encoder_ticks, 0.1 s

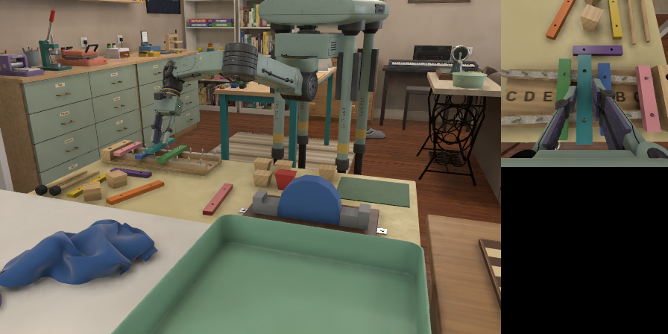R joints -1 108 94 117 102 98 -126, 589 -340 87, 53 11 -84, 20 -98 0, 25. Torso joints 577. Base. Camera 1585 623 471, -80 -49 -34, -52 86 0
2033,3277,3113,3380,3208,3167,613,25,577,0,0,2048

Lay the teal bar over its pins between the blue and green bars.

2034,3266,3128,3386,3223,3158,603,16,577,0,0,2048
